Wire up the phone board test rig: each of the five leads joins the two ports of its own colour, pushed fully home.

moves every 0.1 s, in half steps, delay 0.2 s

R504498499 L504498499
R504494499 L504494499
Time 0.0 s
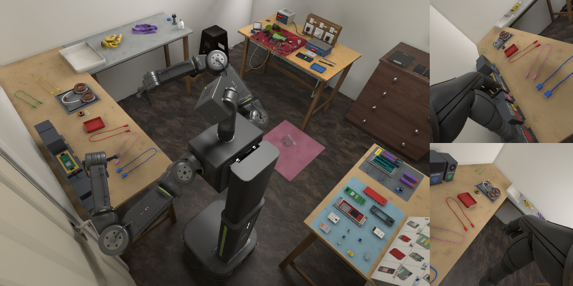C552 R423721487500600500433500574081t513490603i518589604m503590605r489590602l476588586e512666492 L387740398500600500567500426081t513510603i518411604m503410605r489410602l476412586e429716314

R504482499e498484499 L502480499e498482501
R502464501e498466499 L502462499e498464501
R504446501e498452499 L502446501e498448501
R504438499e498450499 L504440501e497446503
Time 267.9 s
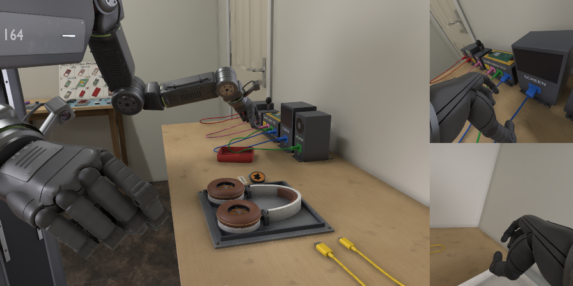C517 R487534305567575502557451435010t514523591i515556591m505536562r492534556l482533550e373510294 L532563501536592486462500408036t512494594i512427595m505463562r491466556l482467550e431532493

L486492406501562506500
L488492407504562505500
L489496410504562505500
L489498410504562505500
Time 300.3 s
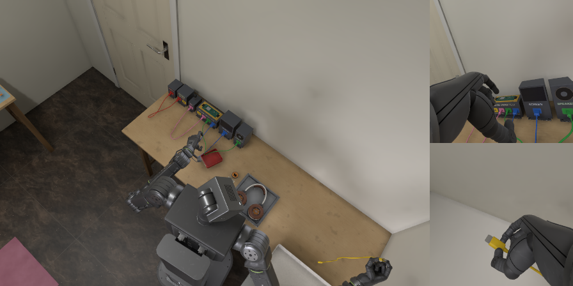C562 R672783292515455588599500483003t515529590i515550591m505538552r491536546l481536543e590858255 L511874454552575542498550413035t513493593i513428594m505463563r492466555l482467550e433872367

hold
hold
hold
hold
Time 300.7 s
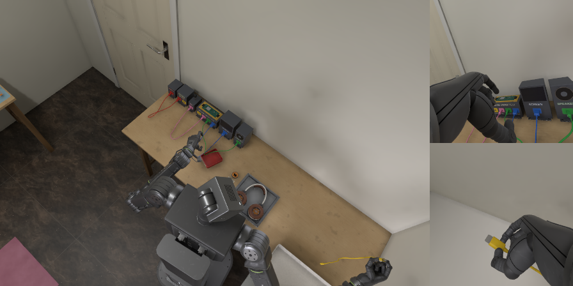C562 R672783292515455588599500483003t515529590i515550591m505538552r491536546l481536543e590858255 L511874454552575542498550413035t513493593i513428594m505463563r492466555l482467550e433872367

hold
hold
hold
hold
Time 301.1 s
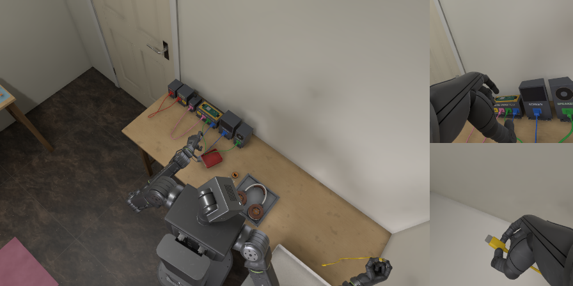C562 R672783292515455588599500483003t515529590i515550591m505538552r491536546l481536543e590858255 L511874454552575542498550413035t513493593i513428594m505463563r492466555l482467550e433872367

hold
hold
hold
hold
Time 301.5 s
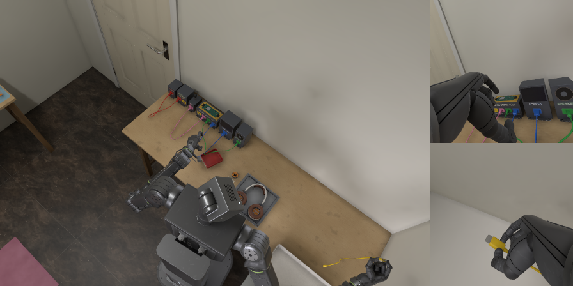C562 R672783292515455588599500483003t515529590i515550591m505538552r491536546l481536543e590858255 L511874454552575542498550413035t513493593i513428594m505463563r492466555l482467550e433872367

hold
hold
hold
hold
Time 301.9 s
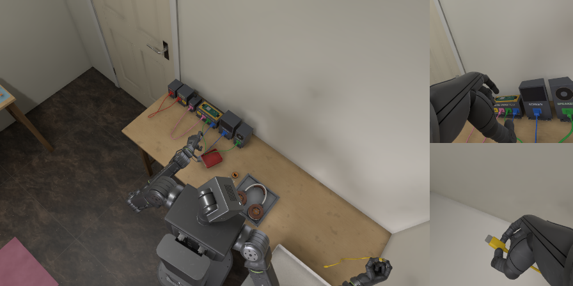C562 R672783292515455588599500483003t515529590i515550591m505538552r491536546l481536543e590858255 L511874454552575542498550413035t513493593i513428594m505463563r492466555l482467550e433872367

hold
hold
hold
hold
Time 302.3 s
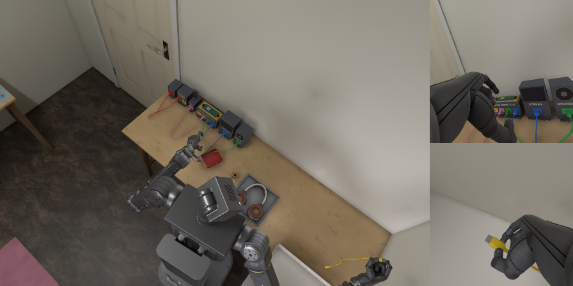C562 R672783292515455588599500483003t515529590i515550591m505538552r491536546l481536543e590858255 L511874454552575542498550413035t513493593i513428594m505463563r492466555l482467550e433872367

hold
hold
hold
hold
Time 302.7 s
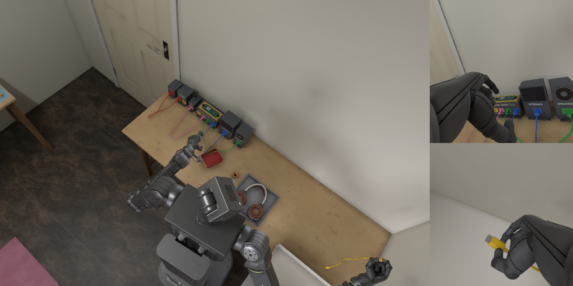C562 R672783292515455588599500483003t515529590i515550591m505538552r491536546l481536543e590858255 L511874454552575542498550413035t513493593i513428594m505463563r492466555l482467550e433872367

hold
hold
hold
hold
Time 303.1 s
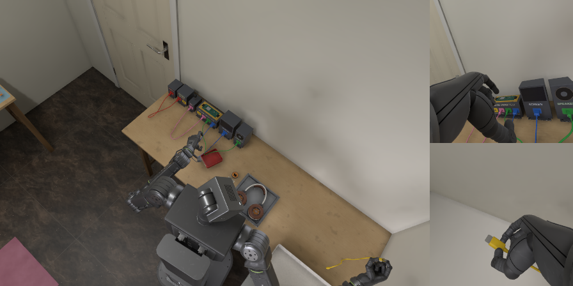C562 R672783292515455588599500483003t515529590i515550591m505538552r491536546l481536543e590858255 L511874454552575542498550413035t513493593i513428594m505463563r492466555l482467550e433872367

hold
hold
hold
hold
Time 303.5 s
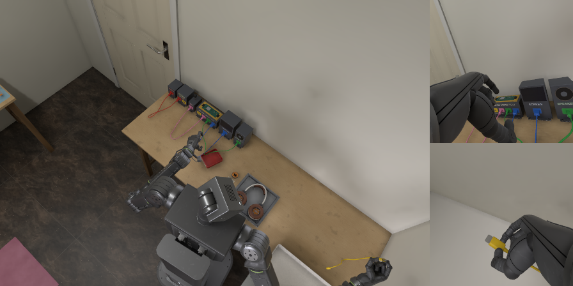C562 R672783292515455588599500483003t515529590i515550591m505538552r491536546l481536543e590858255 L511874454552575542498550413035t513493593i513428594m505463563r492466555l482467550e433872367

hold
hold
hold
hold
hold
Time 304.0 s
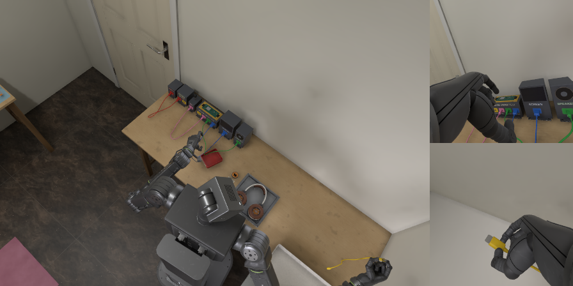C562 R672783292515455588599500483003t515529590i515550591m505538552r491536546l481536543e590858255 L511874454552575542498550413035t513493593i513428594m505463563r492466555l482467550e433872367

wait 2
R497486501
R497474501
R497460501
R498454499
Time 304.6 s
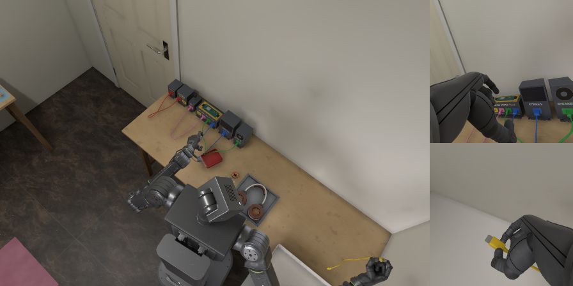C562 R672781292515455588599500483003t515529590i515550591m505538552r491536546l481536543e591857254 L511874454552575542498550413035t513493593i513428594m505463563r492466555l482467550e433872367

R496458499
R497466501
R497478501
hold
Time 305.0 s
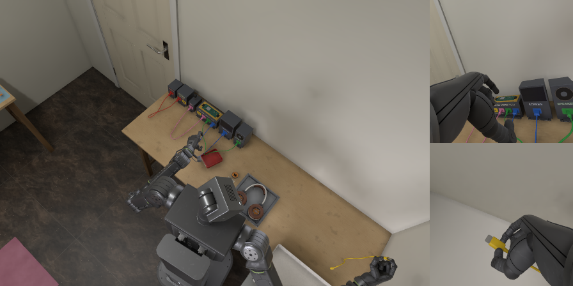C562 R672774292515455588599500483003t515529590i515550591m505538552r491536546l481536543e594852252 L511874454552575542498550413035t513493593i513428594m505463563r492466555l482467550e433872367

hold
hold
hold
hold
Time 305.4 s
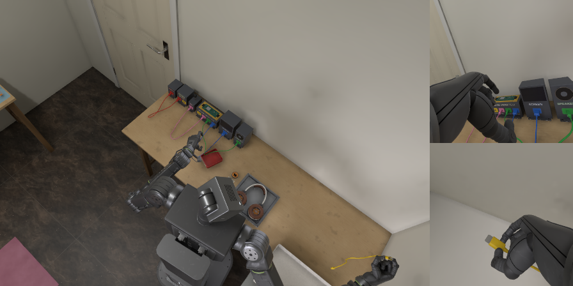C562 R672773292515455588599500483003t515529590i515550591m505538552r491536546l481536543e594851251 L511874454552575542498550413035t513493593i513428594m505463563r492466555l482467550e433872367

hold
B500503500
B501508500
B502513501
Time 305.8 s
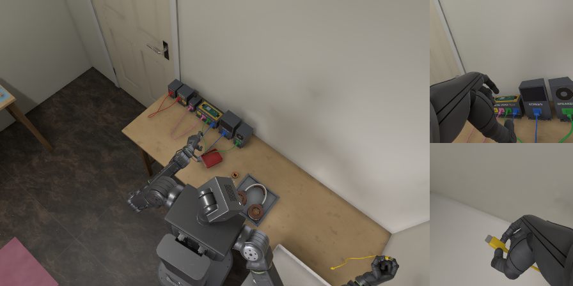C562 R672773292515455588599500483003t515529590i515550591m505538552r491536546l481536543e594851252 L511874454552575542498550413035t513493593i513428594m505463563r492466555l482467550e433872367

B503518501
B504523502
B505528502
Rt502524482i505476480 B505533502
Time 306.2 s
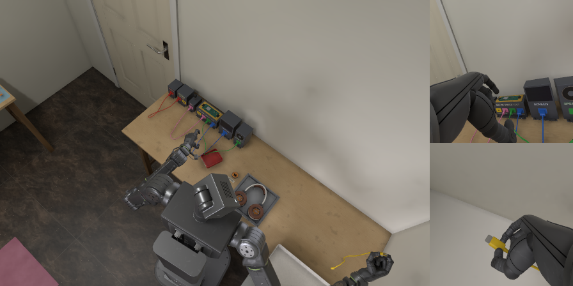C562 R666773297515455588599500483003t515529590i515550591m505538552r491536546l481536543e588851257 L505874458552575542498550413035t513493593i513428594m505463563r492466555l482467550e427872371

Rt501520486i504479485m500500499l500500499 B506537502
Rt501516489i504482488r500501499 B507541502
Rt501512493i502487492 B507546502
B508550503
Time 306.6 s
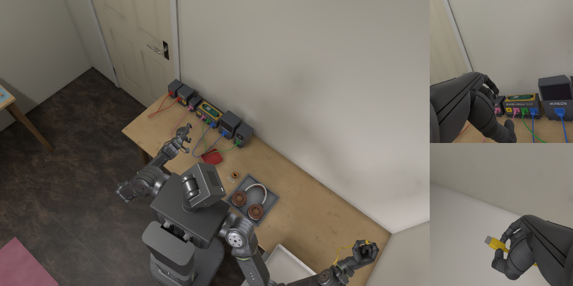C562 R654773308514455588599500484004t514528590i516549591m505538552r491537546l481536542e577851267 L491873468551575542499550413035t513493593i513428594m505463563r492466555l482467550e414872381

Rm500500501r500500501 B509554504
B509557504
B509560503
B510563503
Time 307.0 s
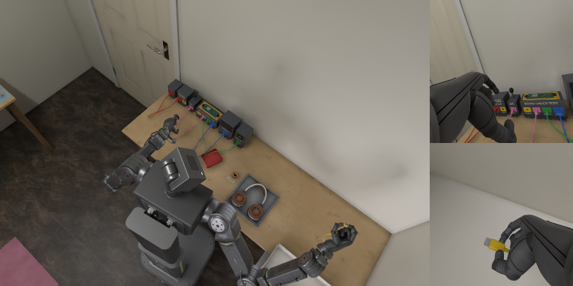C562 R636773325513455588599500485004t513527590i517549591m505538552r491537546l481536542e559851283 L472874483551575543500550413035t513493593i513428594m505463563r492466555l482467550e396872395

R496498499 B511566504
Rt503514492i501488493l501500501 B511568504
B511570504
B511572504
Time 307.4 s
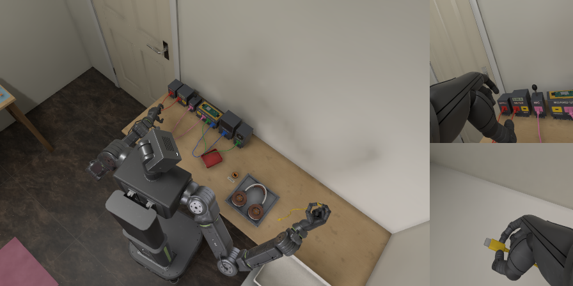C562 R611773347512455588599500486004t513527590i516549591m505538552r491537547l481536542e538851301 L445874503550575543501550413035t513493593i513428594m505463563r492466555l482467550e373872411

B511573504
B512574504
B512575504
B512575505
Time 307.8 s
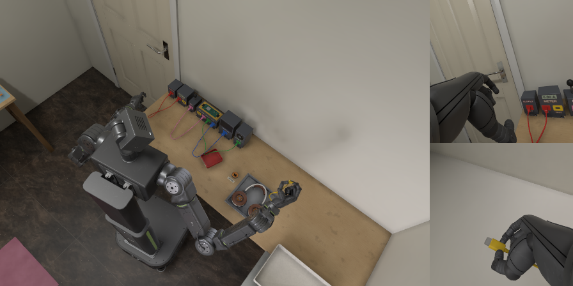C562 R588773365511455588599500487004t514527590i515549591m505538552r491537547l482536543e513851321 L421874520550575544502550413035t513493593i513428594m505463563r492466555l482467550e347872430

B512574505
B512574504
B511573504
B511572504
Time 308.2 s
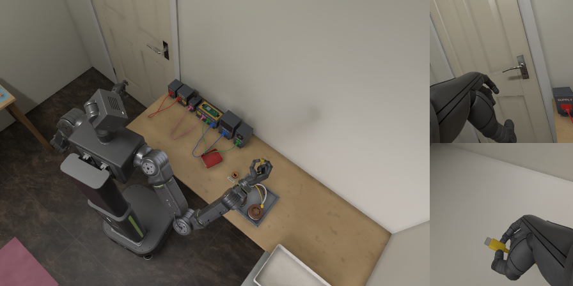C562 R559773390510455589599500489004t514527590i515549591m505538552r491537547l482536543e488851342 L390874542549575545503550413035t513493593i513428594m505463563r492466555l482467550e320872448

B511570504
Rt503515493 B511568504
B510566504
B510564504
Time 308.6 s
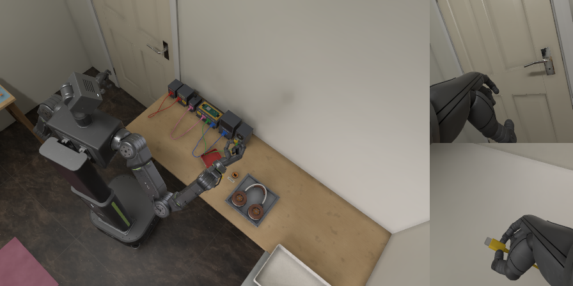C562 R537773407509455589599500490004t514527590i515549591m505538552r491537547l482536543e463851361 L366874557549575545504550413035t513493593i513428594m505463563r492466555l482467550e295872465

B510561503
B509557503
B508554503
B508551503
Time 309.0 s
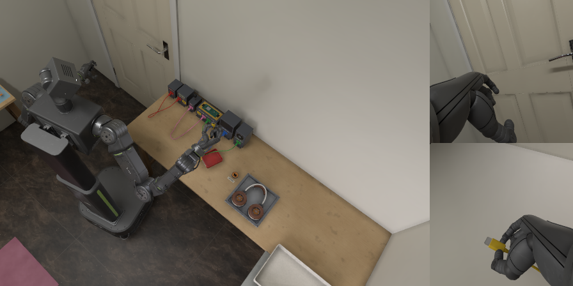C562 R513773426508455589600500491004t514527590i515549591m505538552r491537547l482536543e442851378 L340874575548575546505550413035t513493593i513428594m505463563r492466555l482467550e272872480

B508547503
B507542503
B506537502
B505533502
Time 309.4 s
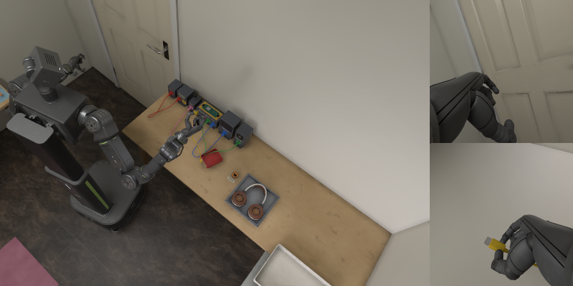C562 R497773439507455589600500492004t514527590i515549591m505538552r491537547l482536543e426851390 L323874586548575546506550413035t513493593i513428594m505463563r492466555l482467550e255872491

B504528502
B504524501
B503519501
B502514501
